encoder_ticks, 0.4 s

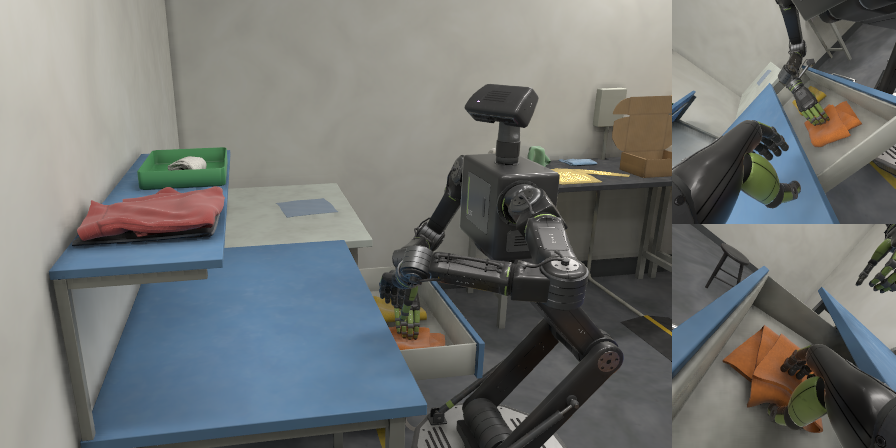R joints 14 32 -54 118 -133 56 156, 282 9 714, 2 14 -99, 17 97 15, 53, tips 16 18 125, 21 84 126, 4 87 125, -12 87 121, -28 89 109. L joints 51 75 -53 110 122 -67 -72, 383 250 916, 10 -18 -98, 5 98 -18, 46, tips 15 -16 124, 21 -78 125, 4 -77 126, -13 -78 121, -28 -80 110. Torso joints 378. Base. Camera 725 1529 1574, -13 -94 -31, -99 15 -1
2202,2408,1434,3388,536,2684,3817,53,16,18,125,21,84,126,4,87,125,-12,87,121,-28,89,109,2630,2902,1441,3296,3436,1290,1233,46,15,-16,124,21,-78,125,4,-77,126,-13,-78,121,-28,-80,110,378,0,0,2048

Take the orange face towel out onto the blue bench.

2199,2404,1435,3379,546,2669,3807,0,18,55,112,21,59,122,4,70,123,-12,75,121,-28,77,109,2630,2902,1441,3296,3436,1290,1234,46,15,-16,124,21,-77,125,4,-78,126,-13,-77,121,-28,-79,110,378,0,0,2048
